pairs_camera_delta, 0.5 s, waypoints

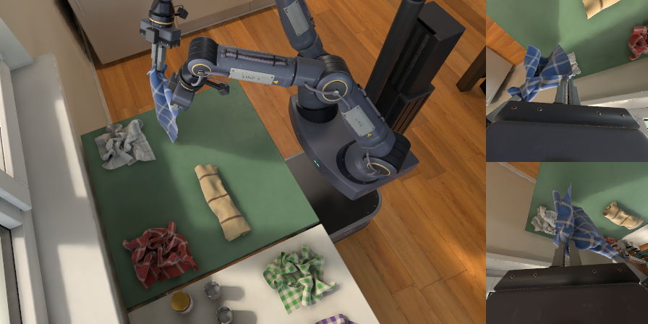R -257 -293 1044, -22 78 59, 86 44 -27, 8. L -188 -160 971, -43 35 83, -19 86 -47, 3. Base. Camera 1867, -3 -48 -88

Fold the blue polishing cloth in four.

R: position x=+2 y=-4 z=+2 rotation rx=+0.5 ry=+0.0 rz=-0.3 grip=-3 | L: position x=+0 y=-4 z=+2 rotation rx=+0.5 ry=+0.6 rz=+0.6 grip=+2 | base forward=+0 left=+0 turn_left=+0.0
